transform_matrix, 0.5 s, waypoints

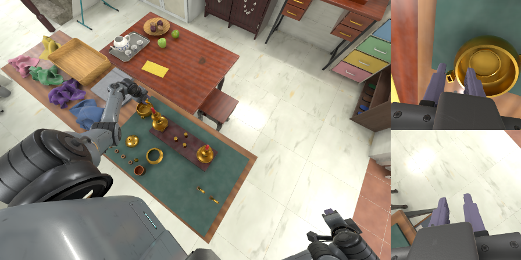R 509 -403 316, 54 -17 -82, -29 -96 0, 26. L 353 673 104, 24 4 -97, -95 -17 -25, 32. Base. Camera 199 40 977, 25 26 -93, 72 -70 0
right matrix: 0.787 -0.293 0.542 0.509 -0.242 -0.956 -0.166 -0.403 0.567 -0.001 -0.824 0.316; gripper: 0.026
left matrix: 0.176 -0.954 0.243 0.353 -0.984 -0.171 0.042 0.673 0.002 -0.247 -0.969 0.104; gripper: 0.032
base: 0.000 0.000 0.000

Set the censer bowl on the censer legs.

left matrix: 0.185 -0.951 0.249 0.362 -0.983 -0.178 0.049 0.675 -0.002 -0.254 -0.967 0.062; gripper: 0.000
base: 0.000 0.000 -0.001
